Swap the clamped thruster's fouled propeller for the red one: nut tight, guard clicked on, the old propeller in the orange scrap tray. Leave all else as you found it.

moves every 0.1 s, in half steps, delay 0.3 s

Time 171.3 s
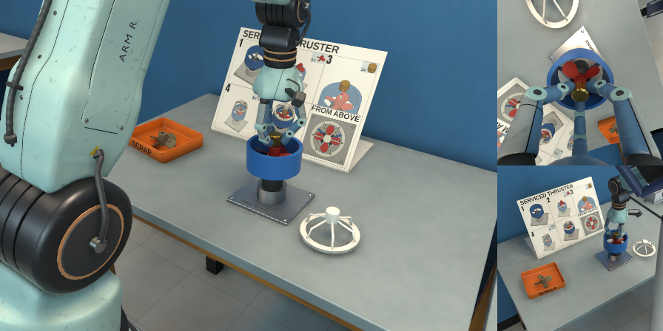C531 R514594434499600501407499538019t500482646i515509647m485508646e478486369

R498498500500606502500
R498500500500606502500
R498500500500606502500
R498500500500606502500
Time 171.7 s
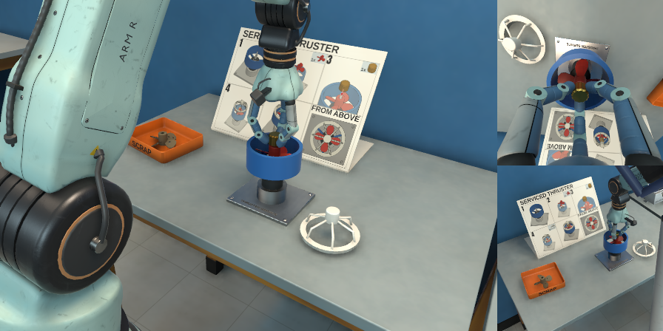C531 R514594434500600501463499593019t500482646i515509646m484508646e478486369

R498500500500606502500
R498500500500606500500
R498500500500606500500
R498500500502608502500
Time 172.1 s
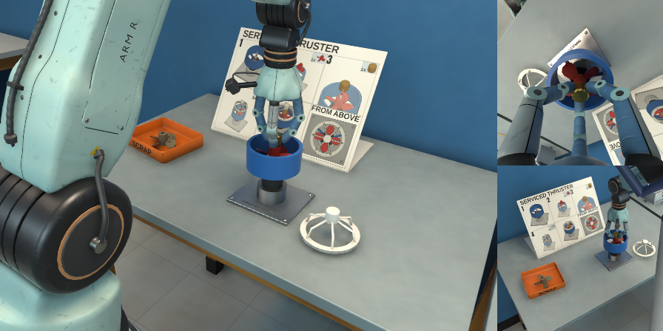C531 R514594434499600500541500591019t500482646i515509647m485508646e478486369

R498500500502604502500i484488491m516493492
R498500500500604500500
R498500500500606500500
R498500502500606502500
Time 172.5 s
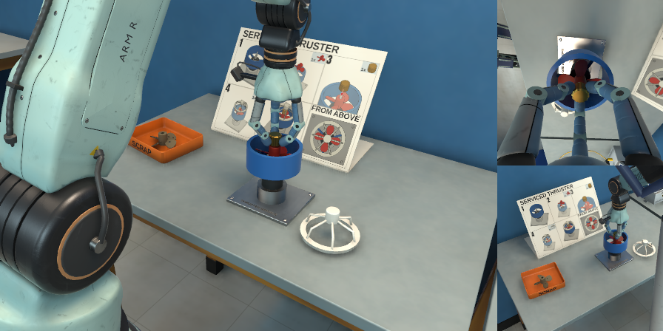C531 R514594434499600500597500524019t500483646i515509647m485509646e478486369

R500500502500606502500
R500500500500606500500
R500500500500604500500
R500500500500604500500
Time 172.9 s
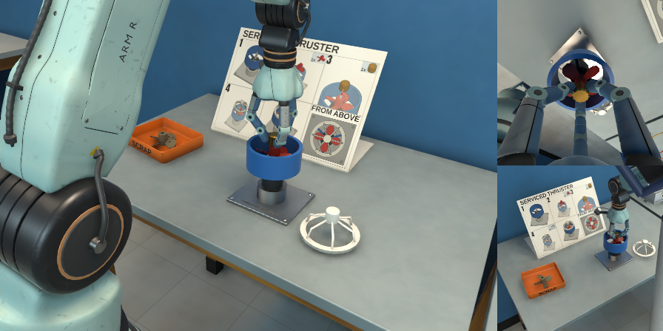C531 R514594434499600500589501454019t500483646i516509647m485509646e478486369

R500500500500604500500
R500500500502606502500
R500500500502596502500t500512494i482490490m514492492
R500500500500578500500
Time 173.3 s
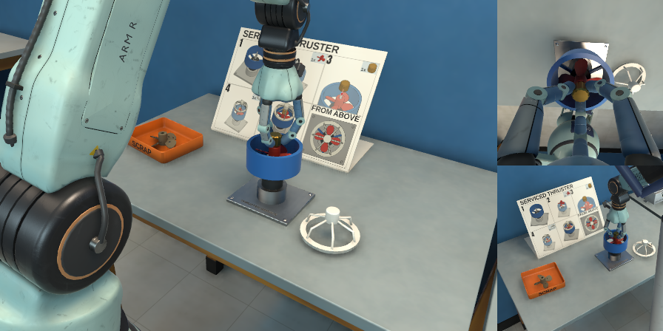C531 R514594434500600500520500402019t500482646i516509647m486509646e478486369

R500500500498546500500
R500500500500516500500
Rt500508496i487493493m509495495
hold
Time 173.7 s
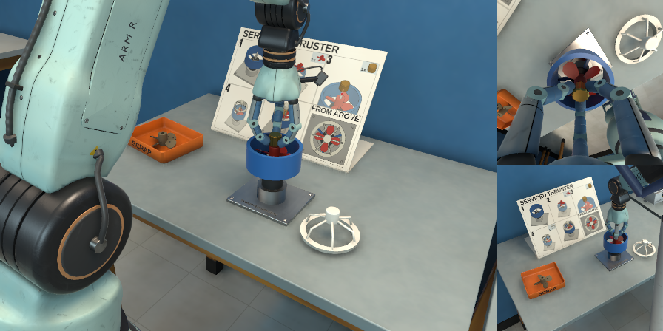C531 R514594434500600500474500403019t500482646i516509647m486509646e478486369

Rt500506497i490494495m507496497
Rt500503499i497498499m503499499
R500500500500494500500t500499500i501501500m499501500
R500500500498466500500t500497500i503502500m498502500
R500500500498434500500t500495500i504502500m496503500
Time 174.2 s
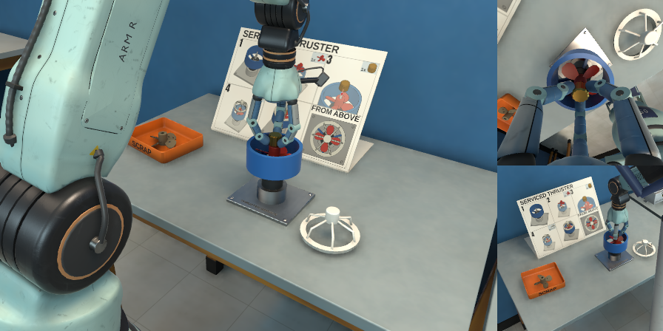C531 R514594434500600500472500404020t500481646i516509647m485509646e478486369

R500500500500412500500
R500500500500402500500t500498500i503502500
R500500500500396498500m498501500
R500500500500394498500
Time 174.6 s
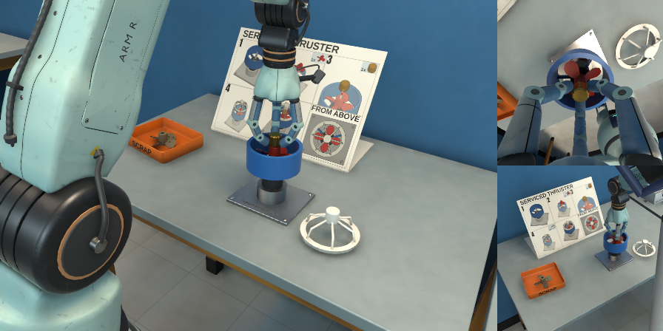C531 R514594434500600500507500400028t500477646i519511647m482511646e478486369

R500500500500394500500
R500500500500396500500t500499500
R502500500498394500500
R500500500498392500500
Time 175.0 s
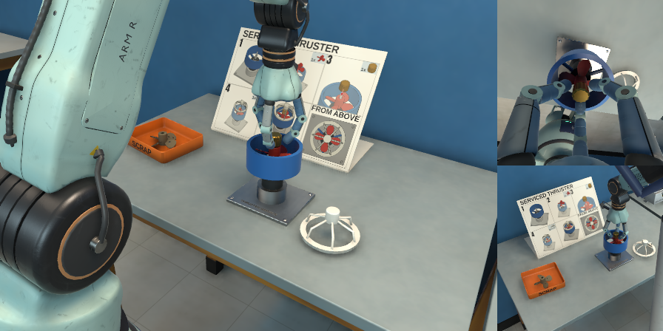C531 R513594434500600500582500442032t500476646i522512647m480512646e478486369

R500500500500394500500
R500500500500396500500
R500500500500394498500
R500500500500394498500
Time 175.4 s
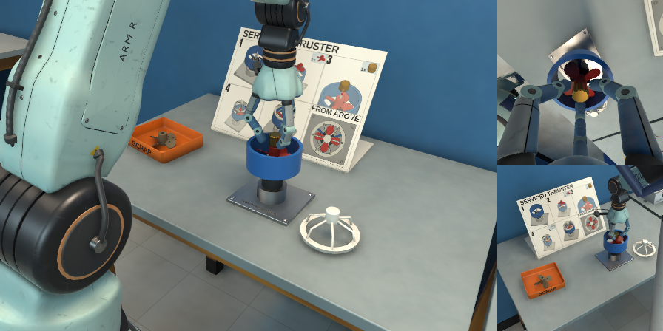C531 R514594434500600500598500519033t500475646i522513647m480512646e478486369

R500500500498396500500
R500500500498394500500
R500500500500394500500
R500500500500396500500
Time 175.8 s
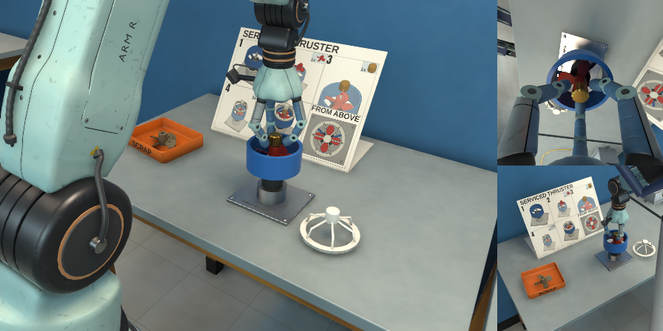C531 R514594434500600500562500579033t500475646i522513647m480512646e478486369

R500500500500394498500
R500500500500396498500
R500500500498394500500
R500500500498394500500
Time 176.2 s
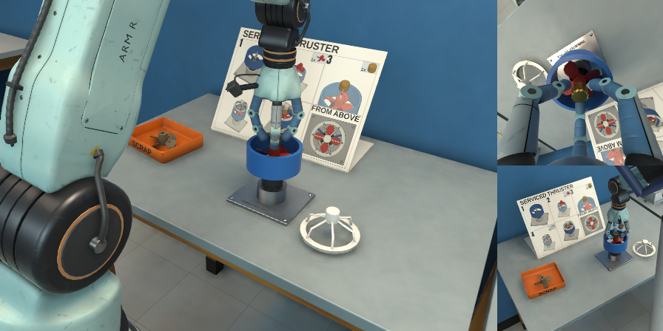C531 R514594434500600500486500599033t500475646i522513647m480512646e478486369

R500500500500396498500
R500500500500396498500
R500500500500394500500
R500500500500396500500
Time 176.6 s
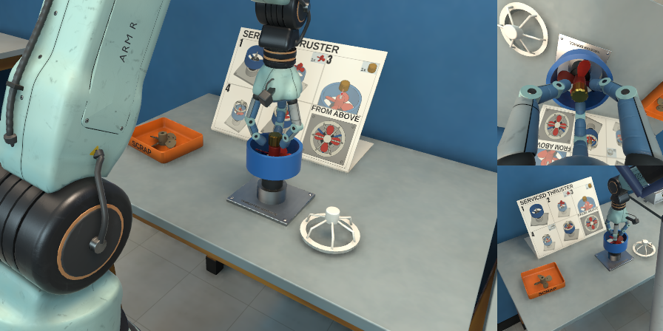C531 R514594434500600500419500559033t500475646i522513647m480512646e478486369

R500500500500394498500
R500500500500396498500
R500500500498406500500
R500500500498422500500
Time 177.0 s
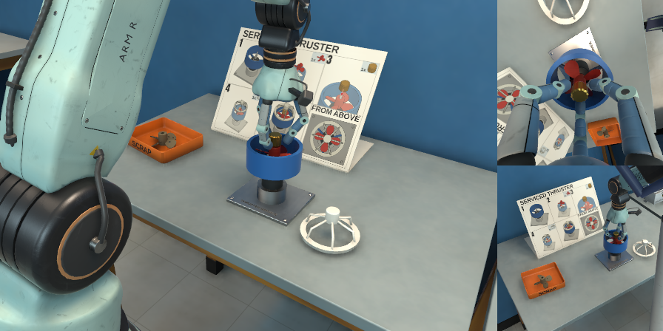C531 R514594434500600500401500483033t500475646i522513647m480512646e478486369

R500500500500452500500
hold
hold
hold
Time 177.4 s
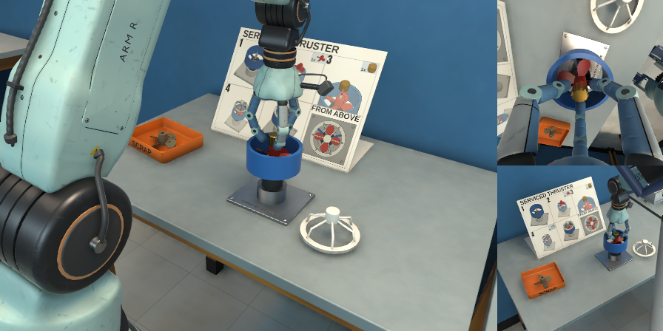C531 R514594434500600500434499425033t500475646i522513647m480512646e478486369

Rt500504500i495497499m503498500
hold
Rt500504500i495497499
Rt500504500i496498500m503498500
Rt500504500i500500501m503498500
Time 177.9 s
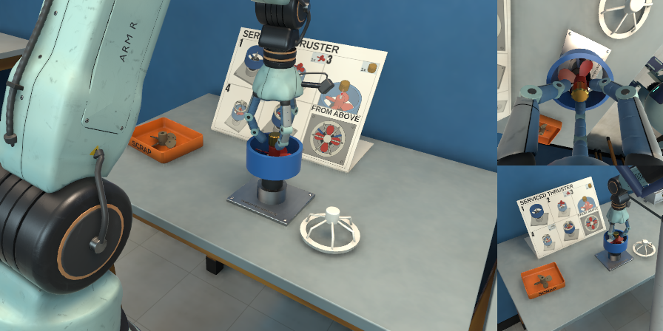C531 R514594434500600500434500425029t500477646i520511647m481512646e478486369

Rt500499500i501500500m503498500
Rt500499500m501499500
Rt500505498i492495497m505497498
Rt500510496i487493494m510494495
